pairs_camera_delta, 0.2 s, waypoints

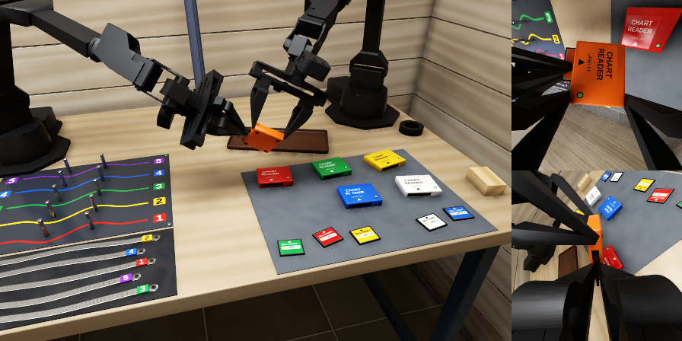R -29 -76 701, 74 40 54, -22 90 -37, 2. L 27 -78 680, -38 92 10, 89 34 29, 59. Camera 1261, -2 -84 -55

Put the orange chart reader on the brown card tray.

R: position x=+0 y=+0 z=+1 rotation rx=+0.1 ry=-0.2 rz=+0.0 grip=-2 | L: position x=+0 y=+0 z=+1 rotation rx=+0.5 ry=-0.2 rz=+0.0 grip=-10
